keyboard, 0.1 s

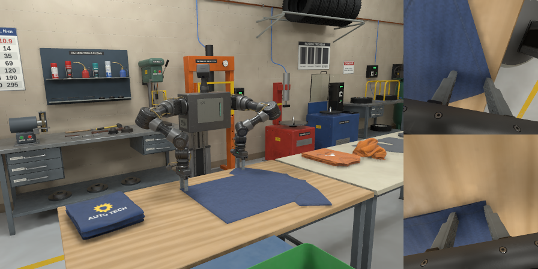R -123 607 1541, 0 100 0, -49 0 87, 46. L 255 607 1897, 0 100 0, -49 0 87, 48. Base. Camera 621, -1 19 98, 100 3 0

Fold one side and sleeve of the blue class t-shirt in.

R> d1 s1 x4 L> d1 x6
